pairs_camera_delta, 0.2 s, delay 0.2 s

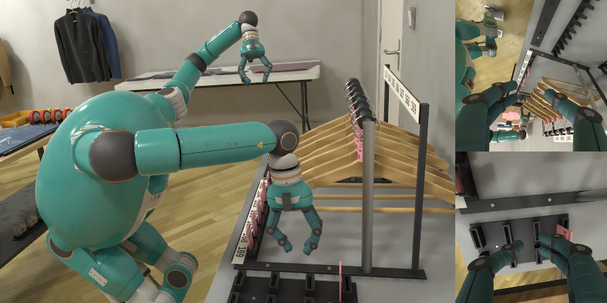R 144 193 828, 19 93 30, 95 -9 -31, 22, tips 0 -20 146, 12 19 147, -12 19 147. L 102 -255 1419, 11 97 -23, 99 -11 2, 42, tips 0 30 145, 12 -29 147, -12 -29 146. Base. Camera 547, -10 -94 -33

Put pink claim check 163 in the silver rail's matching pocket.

R: position x=+70 y=+12 z=-32 grip=+1 thumb thumb_x=+0 thumb_y=+0 thumb_z=+0 index index_x=+0 index_y=+0 index_z=+0 middle middle_x=+0 middle_y=+0 middle_z=+0 | L: position x=+0 y=+0 z=+0 grip=-1 thumb thumb_x=+0 thumb_y=+0 thumb_z=+0 index index_x=+0 index_y=+1 index_z=+0 middle middle_x=+0 middle_y=+0 middle_z=+0 | base forward=+0 left=+0 turn_left=+0.0
